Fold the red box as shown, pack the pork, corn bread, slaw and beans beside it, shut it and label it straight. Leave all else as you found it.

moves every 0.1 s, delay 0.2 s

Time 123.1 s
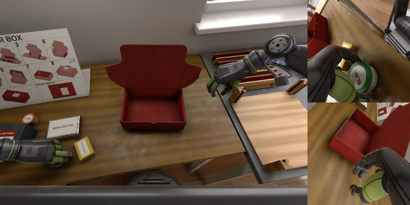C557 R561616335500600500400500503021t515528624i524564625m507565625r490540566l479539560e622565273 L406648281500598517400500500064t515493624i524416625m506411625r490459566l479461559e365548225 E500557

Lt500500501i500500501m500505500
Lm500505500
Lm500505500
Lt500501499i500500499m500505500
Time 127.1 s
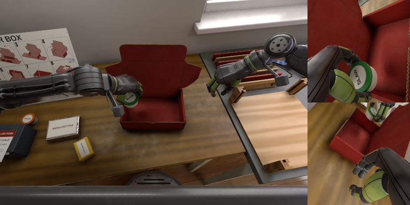C557 R560616335500600500400500503021t515528624i524564625m507565625r490540566l479539560e622565273 L478624334489599513424500435055t515490624i524420625m506421625r490458556l478459551e393573291 E500557

L499547504e507521495
L498534501
L498518500
L499507499
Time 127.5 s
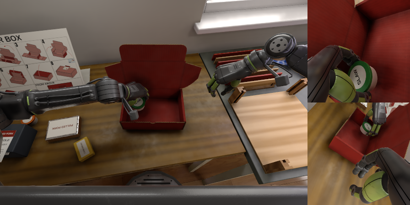C557 R560616335500600500400500503021t515528624i524564625m507565625r490540566l479539560e622565273 L480644337488598513426500433055t515490624i524420625m506421625r490458556l478459551e397582290 E500557

hold
hold
hold
hold
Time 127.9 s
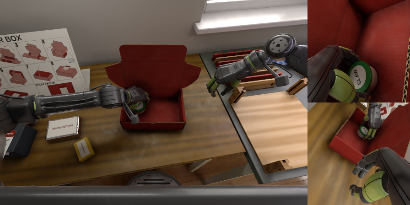C557 R560616335500600500400500503021t515528624i524564625m507565625r490540566l479539560e622565273 L480647337489598513426500433055t515490624i524420625m506421625r490458556l478459551e397583290 E500557

hold
L498498499
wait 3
Lt500495500i500502500m500503500
Lt500499500i500501500m500501500
Lt500502500i500498500m500498500
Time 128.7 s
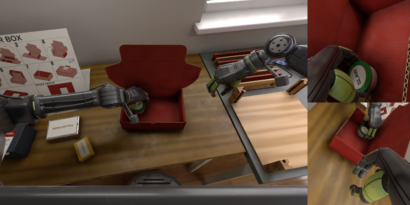C557 R560616335500600500400500503021t515528624i524564625m507565625r490540566l479539560e622565273 L480647337489598513426500433055t515490624i524420625m506421625r490458556l478459551e396583290 E500557

Lt500504500i500496500m500496500
Lt500510500i500488500m500487500r500501502l500501502
Lt500515500i500483500m500483500r500503503l501502503
Lt500510500i500487500r500501506l500501505
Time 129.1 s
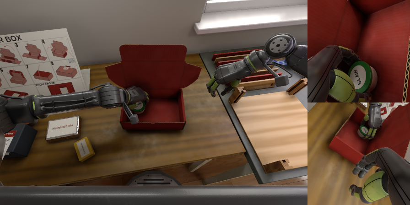C557 R560616335500600500400500503021t515528624i524564625m507565625r490540566l479539560e622565273 L480647337489598513426500433061t515493624i524417626m506418625r490458556l478459551e396583290 E500557

hold
Lr500500503l500500502
Lt500499500r500500502l501500502
Li500501500r500500502
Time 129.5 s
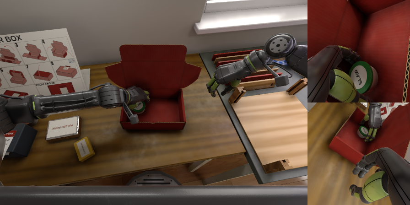C557 R560616335500600500400500503021t515528624i524564625m507565625r490540566l479539560e622565273 L480647337489598513426500433088t515505624i524402626m506402625r490460562l478460556e396583290 E500557

Lr500500502
L499488499r500500502l500500502
L499467499r500500502
L498453499
L497450499
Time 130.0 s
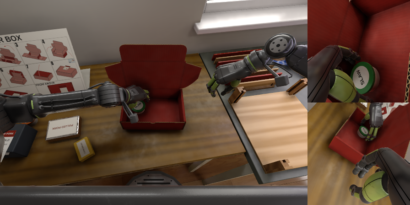C557 R560616335500600500400500503021t515528624i524564625m507565625r490540566l479539560e622565273 L480640337489598513426501433087t514504624i524403626m506402625r490460565l478461559e395580290 E500557

L487457497499501500500
L470471495498503500500
L457485493498505499500e467477473
L451495493498506499500
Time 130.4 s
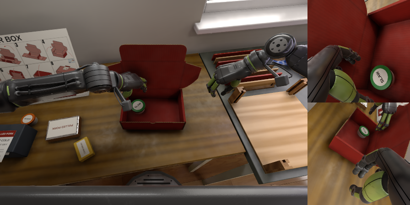C557 R560616335500600500400500503021t515528624i524564625m507565625r490540566l479539560e622565272 L473623336489599513424500435087t514504624i524403626m506402625r490460566l478461559e388570288 E500557

L450500493498507499500
L450501493498507499500
L450501493498506499500
L450501493498506499500
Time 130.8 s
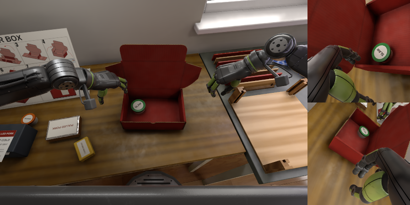C557 R561616335500600500400500503021t515528624i524564625m507565625r490540566l479539560e622565273 L452622333492599511418499443087t514504624i524403626m506402625r490460566l478461559e375562272 E500557

L450502492498506499500
L450501492498506499500
L451501493498507500500
L451501493498507500500
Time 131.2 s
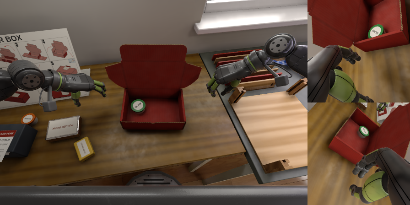C557 R561616335500600500400500503021t515528624i524564625m507565625r490540566l479539560e622565273 L431623330494599508414499450087t514504624i524403626m506402625r490460566l478461559e368557257 E500557

L451501493498507499500
L451500493498507499500
L451501492498507499500
L451501492499506500500
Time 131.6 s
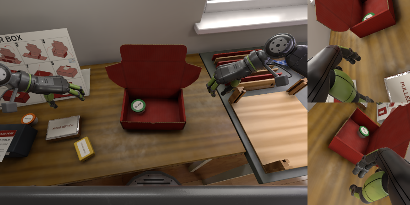C557 R561616335500600500400500503021t515528624i524564625m507565625r490540566l479539560e622565273 L409623327496600506409499459087t514504624i524403626m506402625r490460566l478461559e366555249 E500557

L451501493499506500500
L451500493498507499500
L452500493498507499500
L452501493498506500500
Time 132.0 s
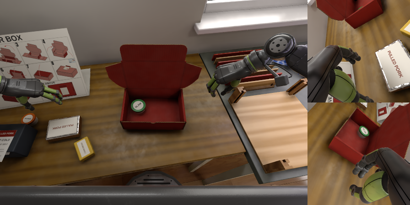C557 R561616335500600500400500503021t515528624i524564625m507565625r490540566l479539560e622565273 L387624324499600504405500468087t514504624i524403626m506402625r490460566l478461559e366555247 E500557

L451501493498506500500e503504514
L451501493498506500500e504505522
L462500494498505500500
L483500496
